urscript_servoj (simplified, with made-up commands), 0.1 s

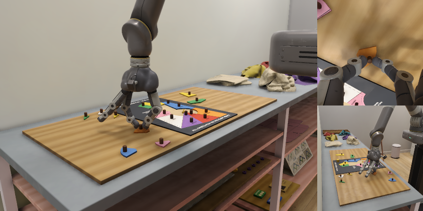R joints -27 46 -2 107 -2 28 -23, 536 231 41, 3 3 -100, 79 61 4, 9, tips 0 -18 176, 30 121 160, 0 14 179, -30 123 158. Torso joints 809. Base. Camera -153 670 315, 77 -58 -26, -60 -80 -3
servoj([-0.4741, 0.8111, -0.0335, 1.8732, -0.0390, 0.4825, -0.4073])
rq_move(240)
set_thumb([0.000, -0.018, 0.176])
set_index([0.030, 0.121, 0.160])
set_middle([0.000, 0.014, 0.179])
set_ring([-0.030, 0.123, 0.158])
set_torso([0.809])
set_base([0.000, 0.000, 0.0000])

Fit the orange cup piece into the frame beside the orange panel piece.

servoj([-0.4738, 0.8112, -0.0331, 1.8734, -0.0385, 0.4807, -0.4074])
rq_move(255)
set_thumb([0.000, -0.016, 0.176])
set_index([0.030, 0.124, 0.158])
set_middle([0.000, 0.009, 0.176])
set_ring([-0.030, 0.124, 0.157])
set_base([0.000, 0.000, 0.0001])
